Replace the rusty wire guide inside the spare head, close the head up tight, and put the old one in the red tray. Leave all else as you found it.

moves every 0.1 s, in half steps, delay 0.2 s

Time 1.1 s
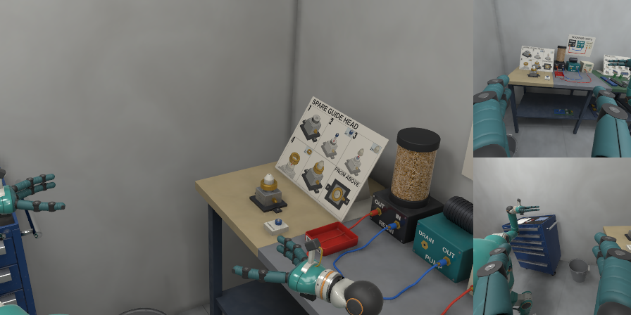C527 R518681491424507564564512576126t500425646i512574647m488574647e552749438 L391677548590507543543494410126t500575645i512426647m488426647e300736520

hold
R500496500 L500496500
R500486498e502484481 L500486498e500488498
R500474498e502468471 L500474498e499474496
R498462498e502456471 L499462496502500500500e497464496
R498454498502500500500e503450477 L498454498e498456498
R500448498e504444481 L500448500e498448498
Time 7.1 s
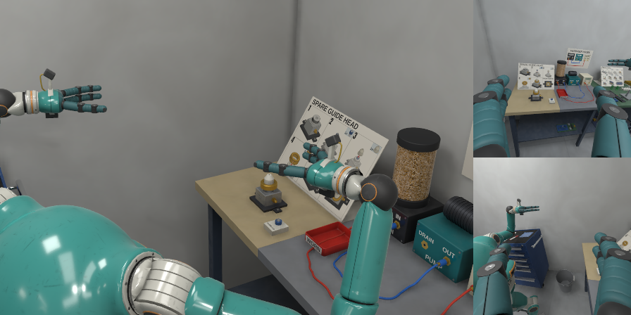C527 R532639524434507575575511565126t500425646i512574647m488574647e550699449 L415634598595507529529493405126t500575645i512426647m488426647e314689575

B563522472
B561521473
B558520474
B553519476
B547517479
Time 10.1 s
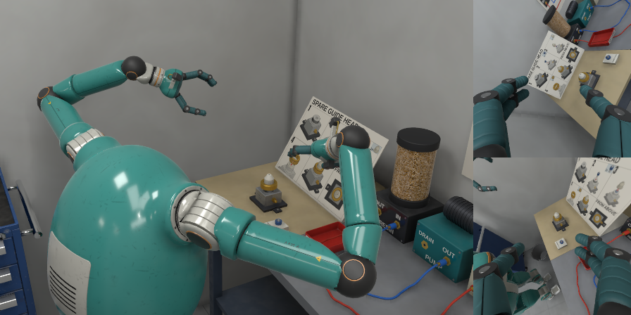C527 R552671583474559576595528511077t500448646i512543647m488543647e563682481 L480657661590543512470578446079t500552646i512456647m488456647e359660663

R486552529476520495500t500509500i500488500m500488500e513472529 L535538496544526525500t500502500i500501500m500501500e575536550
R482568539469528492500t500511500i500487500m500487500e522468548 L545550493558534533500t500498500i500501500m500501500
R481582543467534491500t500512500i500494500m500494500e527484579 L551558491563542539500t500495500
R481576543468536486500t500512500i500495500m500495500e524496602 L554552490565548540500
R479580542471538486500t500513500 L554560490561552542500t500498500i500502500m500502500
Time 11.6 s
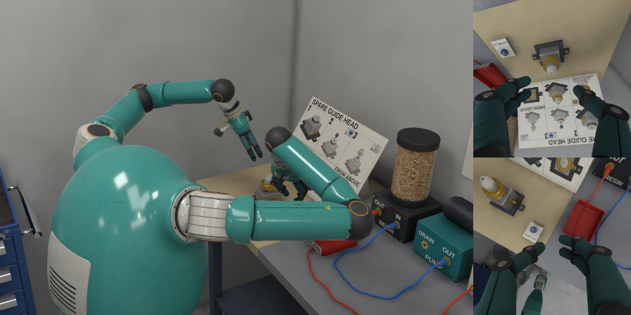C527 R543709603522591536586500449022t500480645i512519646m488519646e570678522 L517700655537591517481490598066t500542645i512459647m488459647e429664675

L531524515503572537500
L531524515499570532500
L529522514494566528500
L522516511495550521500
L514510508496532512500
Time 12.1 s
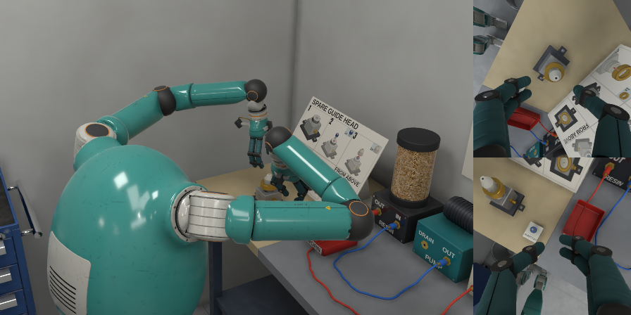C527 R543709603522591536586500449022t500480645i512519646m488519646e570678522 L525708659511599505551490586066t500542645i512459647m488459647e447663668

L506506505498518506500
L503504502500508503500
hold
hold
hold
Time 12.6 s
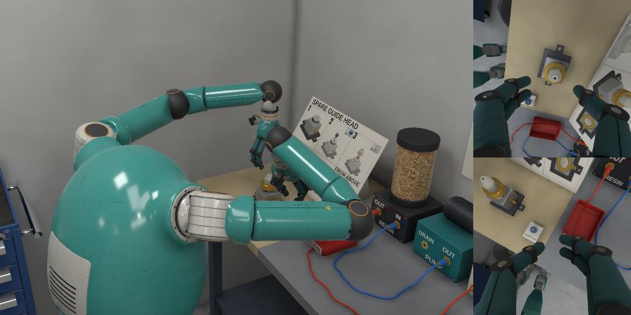C527 R543709603522591536586500449022t500480645i512519646m488519646e570678522 L528711660500600500573500568066t500542645i512459647m488459647e455664662

hold
hold
L502510501500512500500
L502526501500526500500
L503546502500544500500
L505560504500558500500
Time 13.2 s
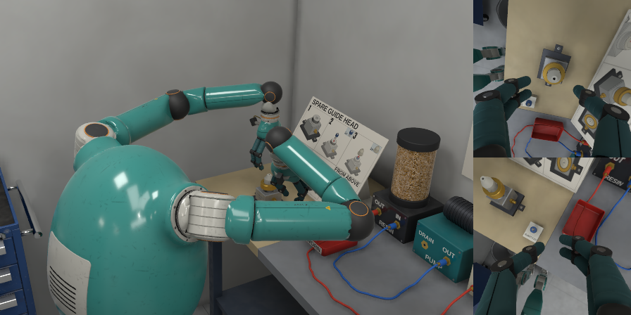C527 R543709603522591536586500449022t500480645i512519646m488519646e570678522 L529712660500600500576500565066t500542645i512459647m488459647e455664663

L506566502500558500500
L504562501500548500500e501524498
L503550502500530500500
L502534501500514500500t500496500i500504500m500504500
L500520500t500488500i500512500m500512500
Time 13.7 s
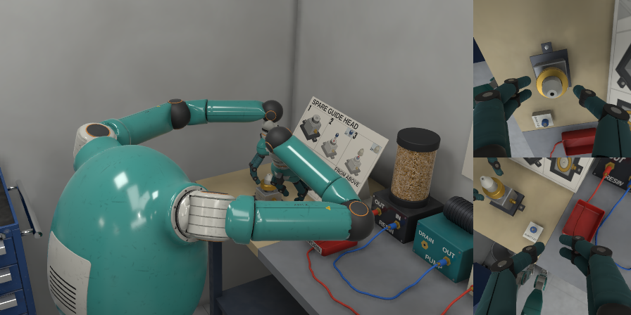C527 R543709603522591536586500449022t500480645i512519646m488519646e570678522 L530729661500600500598500521066t500542645i512459647m488459647e455672662

L500510500t500488500i500512500m500512500
Lt500497500i500503500m500503500
Lt500490498i500507499m500508499
Lt500481495i500514497m500515497
Lt500475492i500518495m500519495
Lm500519495
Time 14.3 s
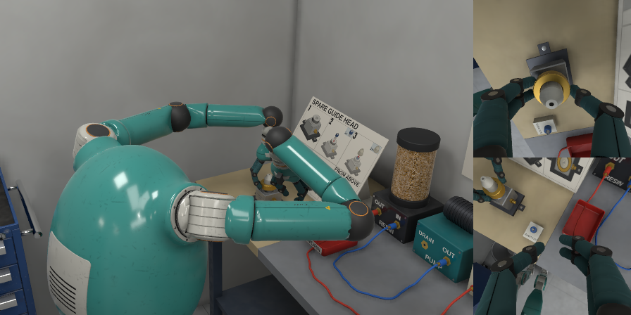C527 R543709603522591536586500449022t500480645i512519646m488519646e570678522 L530733661500600500598500518048t500533645i512468647m488467647e455674662

Lt500475492i500519495m500521495
L500500500501496498500t500476493m500520495
L500500500501478498500t500477493
L500498500498454499500i500518496
L500498500498426499500
L500500500500406500500m500519496
L500500500500398500500
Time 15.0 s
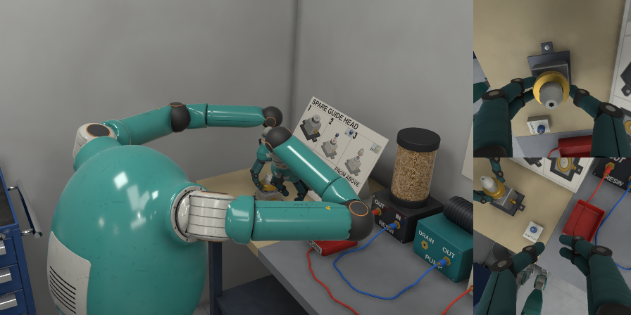C527 R543709603522591536586500449022t500480645i512519646m488519646e570678522 L530733661500600500596500529046t500532645i512469646m488468646e455675662

L500498500500392500500t500478494e499498502
L500498500500390500500
L501500498500390500500
L501500498501392498500
L500500500500392497500e497500500
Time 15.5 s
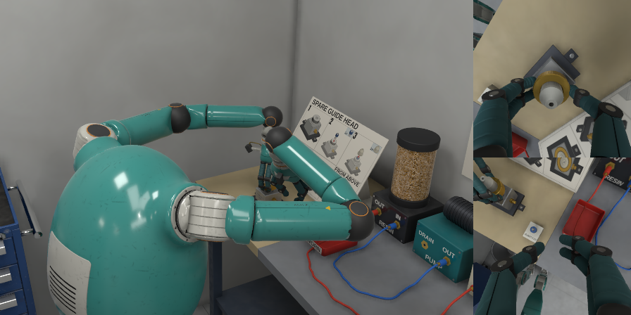C527 R543709603522591536586500449022t500480645i512519646m488519646e570678522 L530733661500600500525500597046t500532645i512469646m488468646e455675662

L500500500498392499500
R500502500 L500500500500392500500i500516497m500518496
L501500498500390500500
L501500498500390500500
L501500498498392499500e500502500
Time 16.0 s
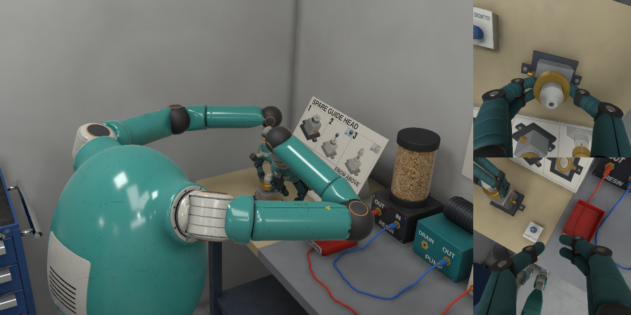C527 R543709603522591536586500449022t500480645i512519646m488519646e570678522 L530732661500600500438500578046t500532645i512469646m488468647e455676662

L500500500498392499500t500479494m500517496
L502500501500390500500i500515496
L503500500500392500500
L500500500498392499500
L500500500498390499500e499502502
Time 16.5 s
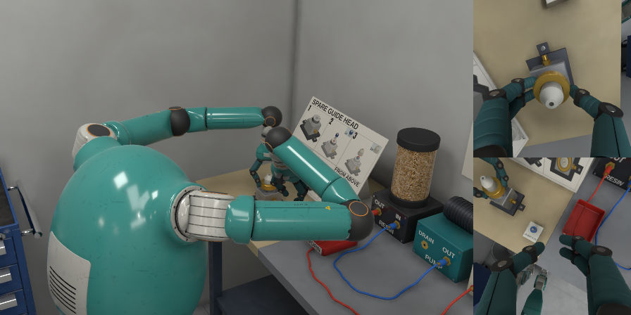C527 R543709603522591536586500449022t500480645i512519646m488519646e570678522 L530732661500600500403500476046t500532645i512469647m488468647e455678662

L502500501500392500500
L502500501500390500500
L502500501500390500500
L502500501500392500500
L500500500500392500500e500504500
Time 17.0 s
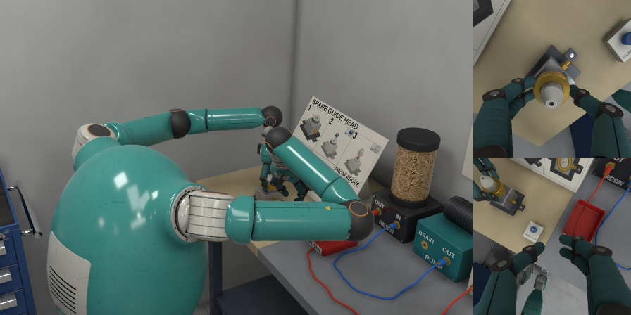C527 R543709602522591536586500449022t500480645i512519646m488519646e570678522 L530732661500600500471500404046t500532645i512469646m488468647e455680661

L500500500500392500500
L502500501500394500500
L502498501500400500500t500484496i500512497m500513497
L500500500501418498500t500495499i500504499m500505499
L500500500501440498500t500501500i500499500m500499500
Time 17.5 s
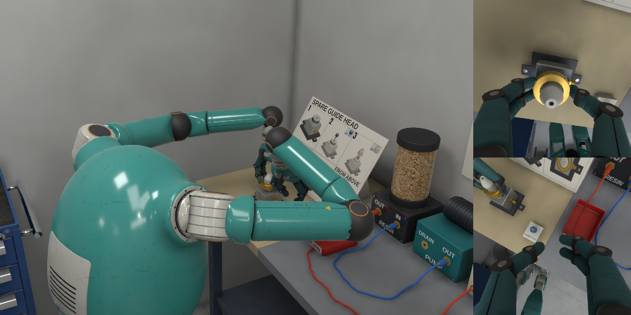C527 R543709603522591536586500449022t500480645i512519646m488519646e570678522 L530732661500600500566500425046t500532645i512469646m488468647e456682661

L500500500500468500500t500502500i500498500m500498500
L500500500500494500500t500503500i500497500m500497500
L500500500500510500500t500504500i500496500m500496500
L500500500500522500500t500504500i500495500m500496500
L500500500500544500500i500497500m500498500e499488502
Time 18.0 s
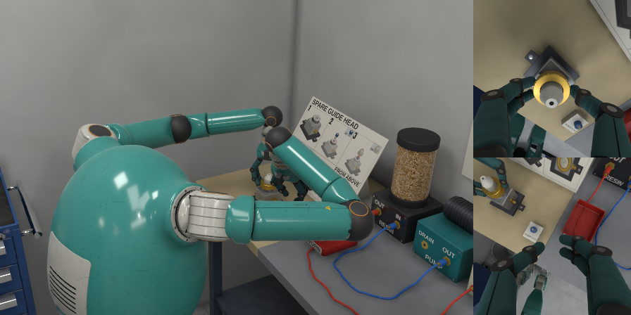C527 R543709603522591536586500449022t500480645i512519646m488519646e570678522 L530732661500600500593500463052t500535645i512466647m488465647e456684660

L500500500500568500500t500501500
L500500500500588500500
L500502500499600502500
L500498500500606500500
L500498500500606500500
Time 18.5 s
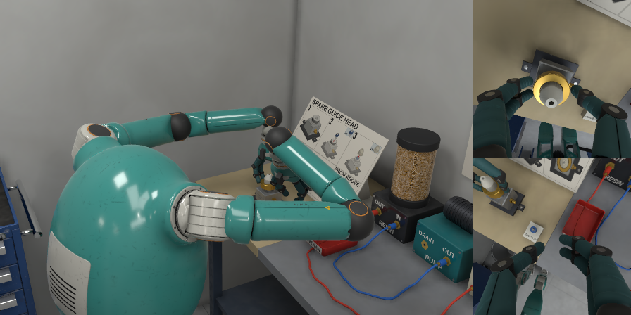C527 R543709602522591536586500449022t500480645i512519646m488519646e570678522 L530732661500600500563500422058t500539645i512463647m488463647e456682661

L500500500502606501500e499488504
L500500500500606500500
L499500502500606500500
L500498500500608500500
L500500500500606500500
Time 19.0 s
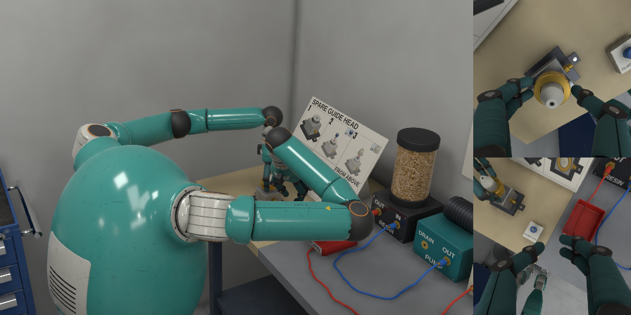C527 R543709603522591536586500449022t500480645i512519646m488519646e570678522 L530732661500600500467500406058t500539645i512463647m488463647e456680661

L500500500500606500500e499490502
L500500500500608500500
L500500500502608501500
L500502500502606501500
L500500500500608500500
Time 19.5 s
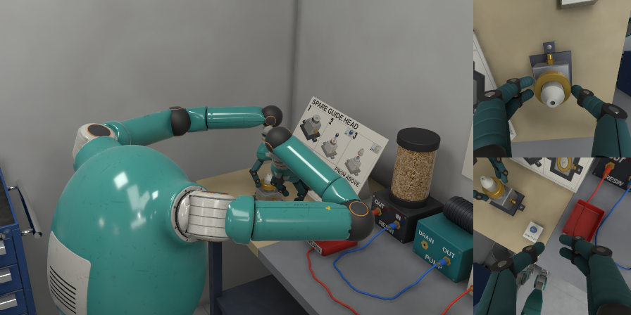C527 R543709603522591536586500449022t500480645i512519646m488519646e570678522 L530732661500600500402500479058t500539645i512463647m488463647e455678662

L500500500500606500500e498490503
L500500500500606500500
L500498500500606500500
L500500500500606500500
L500500500500598500500
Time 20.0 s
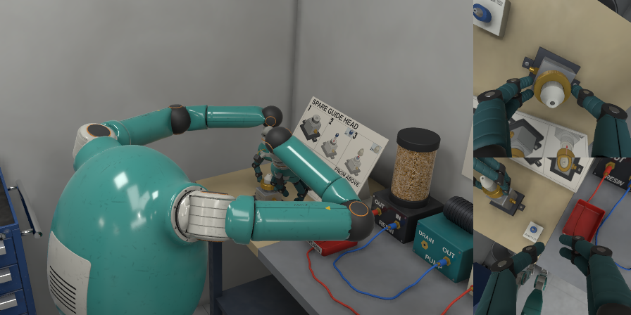C527 R543709603522591536586500449022t500480645i512519646m488519646e570678522 L530732661500600500430500571058t500539645i512463647m488463647e455676662

L500502500502588501500t500496500i500504500m500504500
L500500500502566501500t500495500i500505500m500505500
L500500500500546500500t500495500i500505500m500505500
L500500500500524500500t500499500i500501500m500501500e499492502
Lt500494499i500504499m500504499
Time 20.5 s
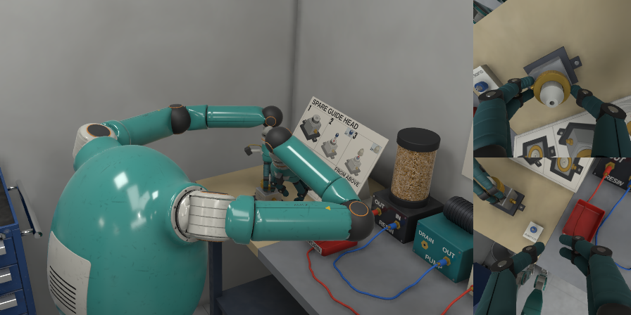C527 R543709603522591536586500449022t500480645i512519646m488519646e570678522 L530732661500600500508500600054t500536645i512465647m488465647e455676662

Lt500486497i500510498m500510498
Lt500480495i500514497m500514497
L500500500500496500500t500483496i500512498m500511498
L500500497500480500500t500483496i500514498m500512498
L500498497500458500500t500485497i500512498m500511498
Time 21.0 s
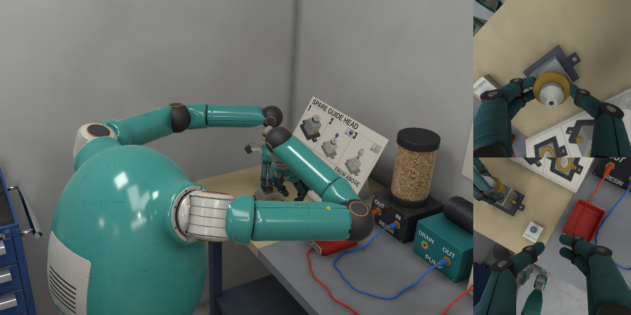C527 R543709603522591536586500449022t500480645i512519646m488519646e570678522 L530732661500600500518500598047t500533645i512468646m488469646e455675662

L500498497498432499500t500486497i500511498m500510498
L500500500498416499500t500487497i500510498m500508498
L500500500500406500500t500488498i500509499m500507499
L501500498500400500500t500489498i500508499
L501500498500400500500e500498500
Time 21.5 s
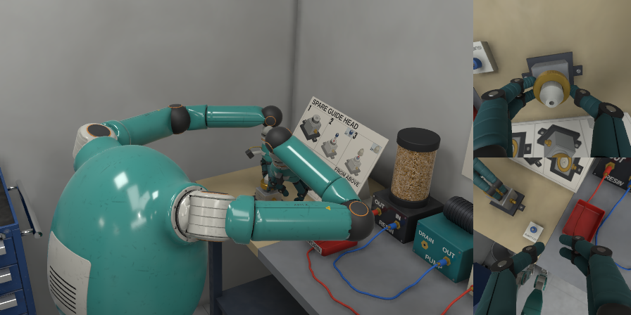C527 R543709603522591536586500449022t500480645i512519646m488519646e570678522 L530732661500600500462500593047t500533645i512468646m488469646e455676662

L501500498498402499500t500489498m500507499
L501500498498400499500i500507499m500506499
L501500498500400500500t500490498
L501500498500400500500
L501500498498400499500
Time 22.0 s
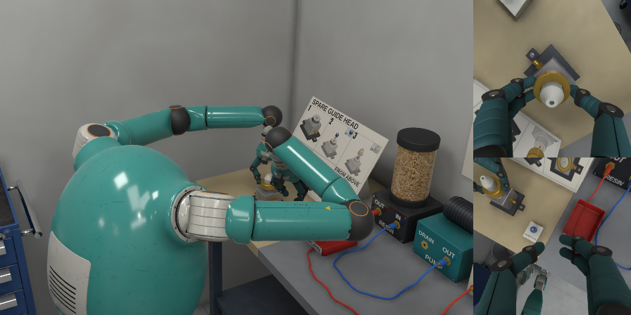C527 R543709603522591536586500449022t500480645i512519646m488519646e570678522 L530732661500600500403500523048t500534645i512468647m488469646e455677662

L501500498500400497500e498500499
L501500498501398498500
L503500500500398500500
L503500500498400499500
L502500501500400500500
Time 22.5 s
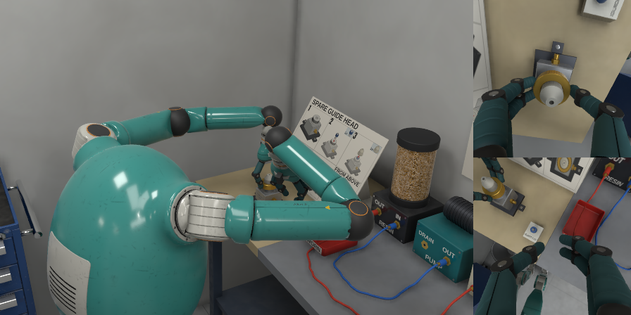C527 R543709603522591536586500449022t500480645i512519646m488519646e570678522 L530732661500600500425500434048t500534645i512468647m488469647e455678662

L502500501500400500500
L502500501500398500500e499502502
L502500501501400498500
L502500501501398498500
L502500501500400500500
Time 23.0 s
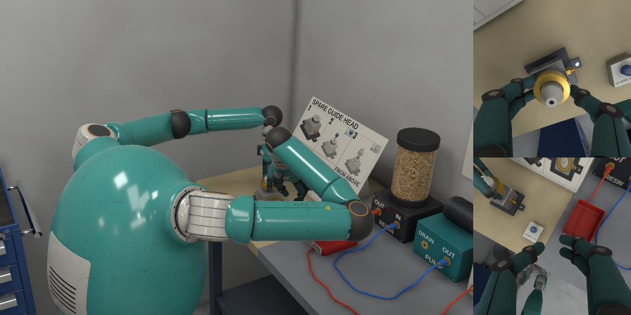C527 R543709603522591536586500449022t500480645i512519646m488519646e570678522 L530732661500600500510500401048t500534645i512468647m488469647e456680661

L502500501498404499500
L502500501500410500500t500493499i500506499m500505499e498504499
L502500501500424500500t500498500i500502500m500502500
L502500501500444500500t500501500i500499500m500499500
L500500500500470500500t500502500i500498500m500498500
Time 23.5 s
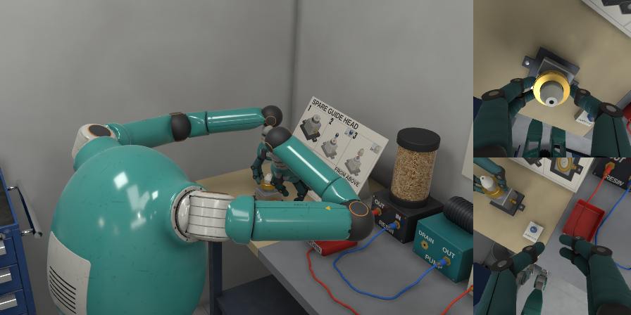C527 R543709603522591536586500449022t500480645i512519646m488519646e570678522 L530732661500600500584500446048t500534645i512468647m488468647e456682661

L499500502500494500500t500503500i500497500m500497500
L499500502500510500500t500504500i500496500m500496500
L500500500500522500500m500497500
L500500500500544500500
L500500500500568500500m500499500
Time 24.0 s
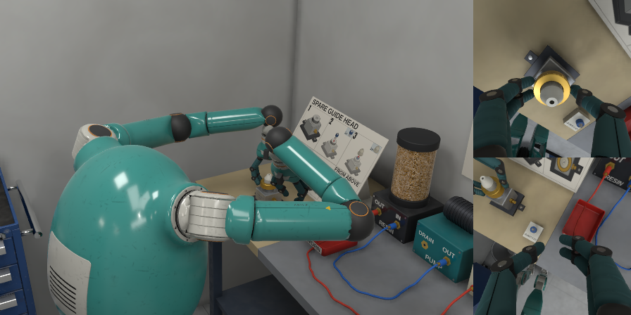C527 R543709603522591536586500449022t500480645i512519646m488519646e570678522 L530732661500600500591500458056t500538646i512464647m488464647e456683661

L500500500500588500500m500499500
L500500500500600500500e498486503
L500500500502606501500
L500500500500606500500
L500502500500608500500
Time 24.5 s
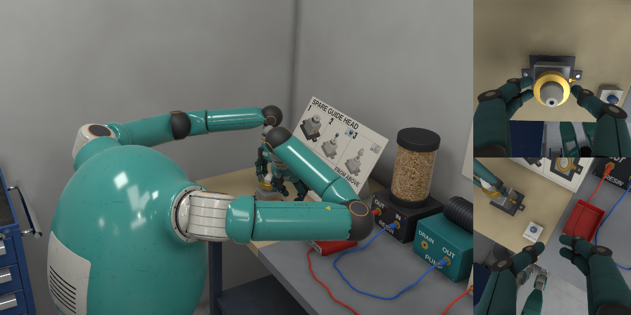C527 R543709603522591536586500449022t500480645i512519646m488519646e570678522 L530732661500600500537500407059t500539646i512463647m488463647e456681661

L500500500500608500500
L500498500500606500500
L500500500500606500500e498488503
L500500500500608500500
L500500500500606500500
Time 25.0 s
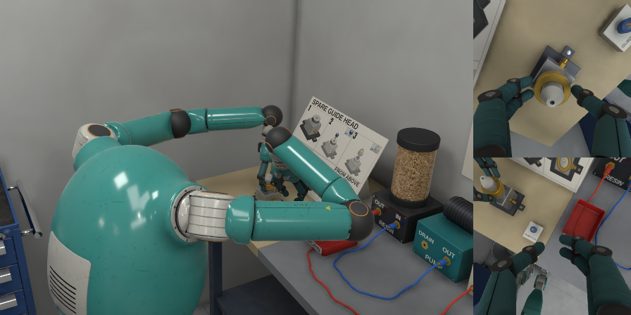C527 R543709603522591536586500449022t500480645i512519646m488519646e570678522 L530732661500600500440500420059t500539646i512463647m488463647e455679661

L500500500502606501500
L500500500502606501500
L500500500500608500500
L500500500500606500500e498490503
L499500502500606500500
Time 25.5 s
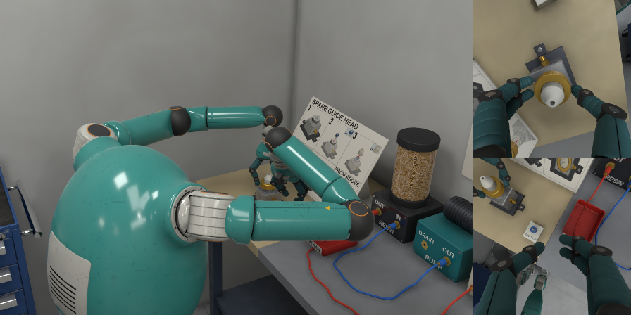C527 R543709603522591536586500449022t500480645i512519646m488519646e570678522 L530732661500600500400500509059t500539646i512463647m488463647e456677662

L500500500500606500500
L500500500500608500500
L500500500500606500500
L500500500502596501500
L500500500502586501500t500496500i500504500m500504500e500490500
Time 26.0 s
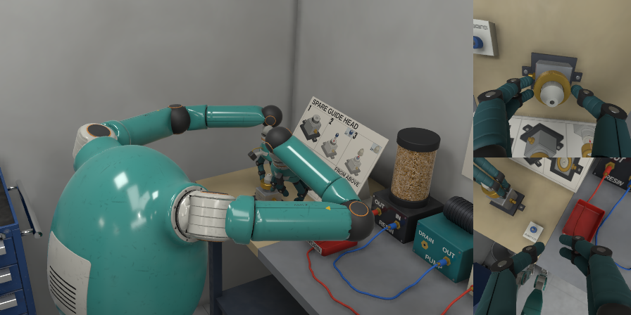C527 R543709603522591536586500449022t500480645i512519646m488519646e570678522 L530732661500600500456500590059t500539646i512463647m488463647e455676662

L501500498500566500500t500495500i500505500m500505500
L500500500500546500500t500495500i500505500m500505500
L500500500500526500500t500499500i500501500m500501500
Lt500494499i500504499m500504499
Lt500487497i500509498m500510498
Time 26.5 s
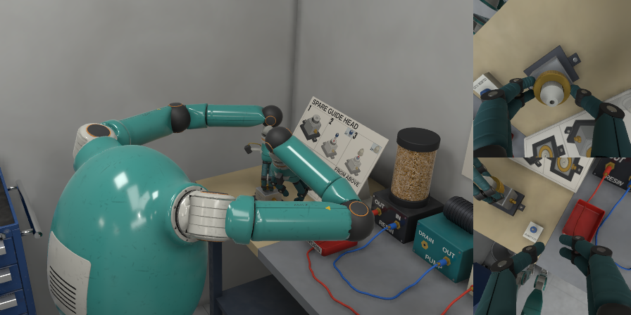C527 R543709603522591536586500449022t500480645i512519646m488519646e570678522 L530732661500600500518500598051t500535646i512467647m488467647e455675662

Lt500481495i500513497m500514497
L500500500500496500500t500484496i500511498m500512498
L501500498500478500500i500511498m500512498
L501500498500456500500t500486497i500510498
L501500498500434500500t500487497i500509498m500510498
L501498498500416500500
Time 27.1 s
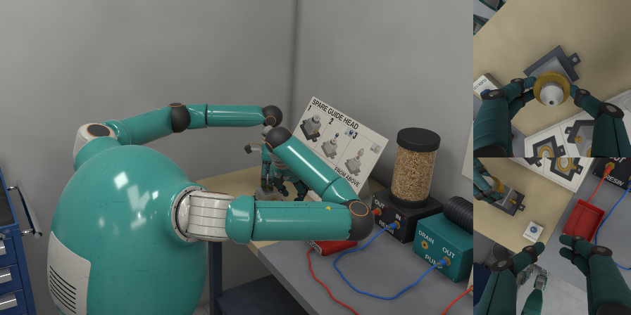C527 R543709603522591536586500449022t500480645i512519646m488519646e570678522 L530732661500600500512500599047t500533645i512469646m488468646e455675662

L500498500500406500500t500488498i500508499m500509499e498500499
L500500500500402500500
L501500498501398498500
L501500498500400497500t500489498
L500500500498400499500i500507499m500508499e500500500
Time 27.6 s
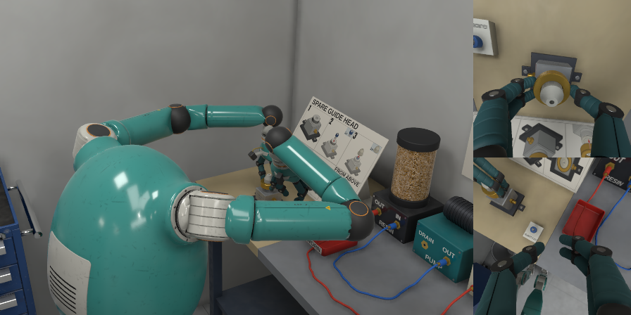C527 R543709603522591536586500449022t500480645i512519646m488519646e570678522 L530732661500600500438500579048t500533645i512469646m488468647e455676662

L500500500499398502500t500489498i500506499
L500500500500400500500t500490498m500507499
L500500500498400499500i500506499
L500500500498400499500
L500500500500398500500e502502501
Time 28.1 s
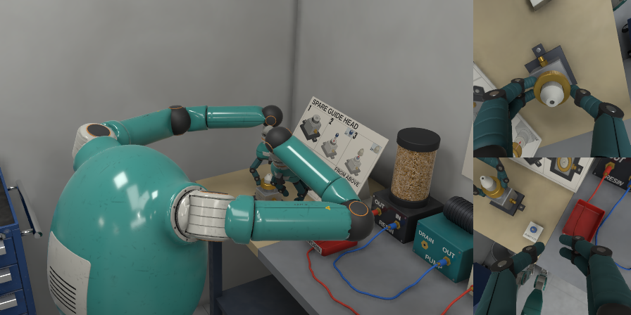C527 R543709603522591536586500449022t500480645i512519646m488519646e570678522 L530732661500600500400500505048t500534645i512469647m488468647e455677662

L500500500500398500500
L502500501500400500500
L502500501500400500500
L500500500500400500500
L500500500500398500500e500502500
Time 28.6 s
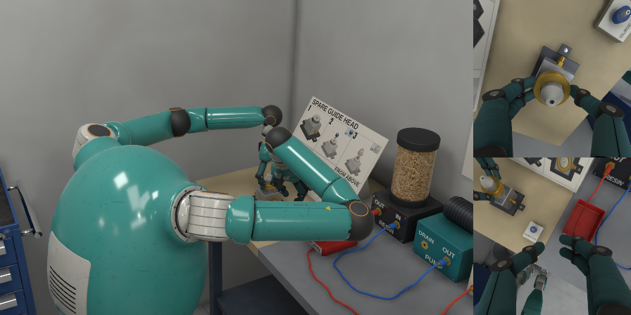C527 R543709603522591536586500449022t500480645i512519646m488519646e570678522 L530732661500600500446500416048t500534645i512469647m488468647e455679662

L500500500500398500500
L500500500500400497500
L500500500500402497500
L500500500500404500500
L502500501499408502500t500493499i500504499m500505499e504502495
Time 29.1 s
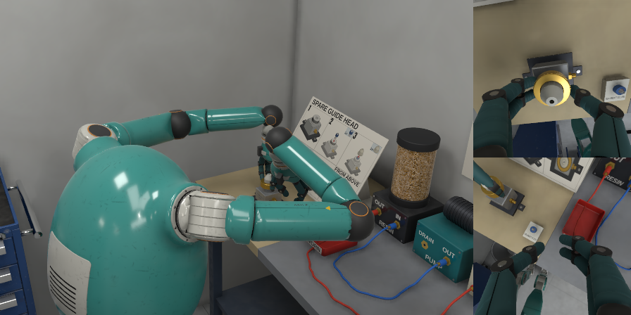C527 R543709603522591536586500449022t500480645i512519646m488519646e570678522 L530731661500600500538500408048t500534645i512469647m488468647e455681661

L500500500500424500500t500498500i500501500m500502500
L500500500500444500500t500501500i500499500m500499500
L500500500500470500500t500502500i500498500m500498500
L500500500500494500500t500503500i500497500m500497500
L500500500500510500500t500504500i500496500m500496500
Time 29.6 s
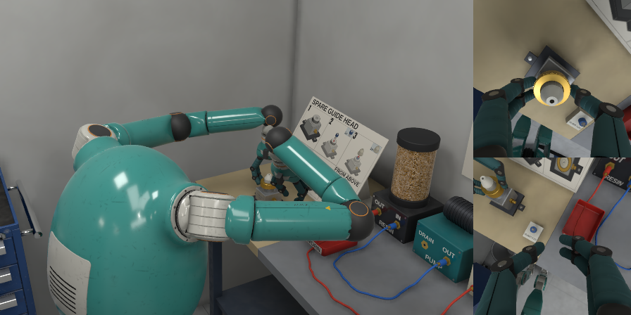C527 R543709603522591536586500449022t500480645i512519646m488519646e570678522 L530731661500600500591500459050t500535646i512468647m488467647e456682661

L500500500500522500500i500496500
L500500500500546500500t500501500
L500500500500568500500
L500500500500588500500
L500500500500600500500e498486503
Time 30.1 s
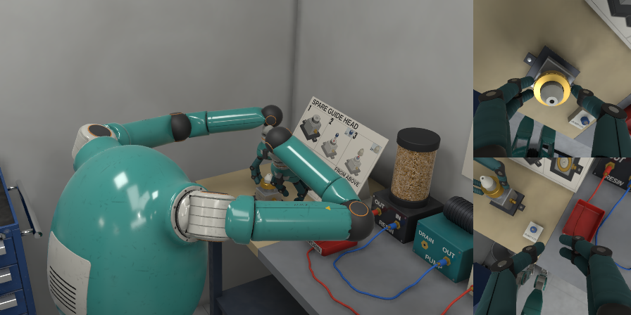C527 R543709603522591536586500449022t500480645i512519646m488519646e570678522 L530731661500600500584500446058t500539646i512463647m488463647e456682661

L500500500500604500500
L500498500500606500500
L500502500500606500500
L502500501500608500500
L500500500502608501500
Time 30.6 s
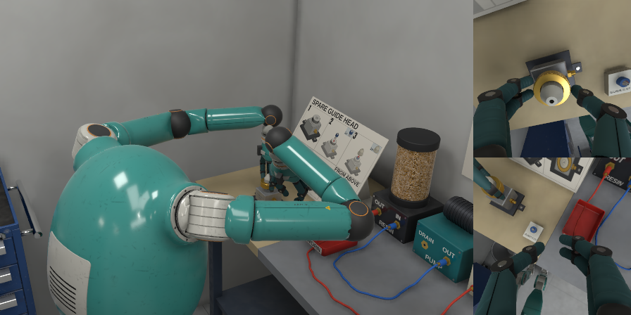C527 R543709603522591536586500449022t500480645i512519646m488519646e570678522 L530731661500600500507500400058t500538646i512463647m488463647e455680661

L498500499502606501500e499488504
L500500500500606500500
L502500501500608500500
L500498500500606500500
L500498500500606500500
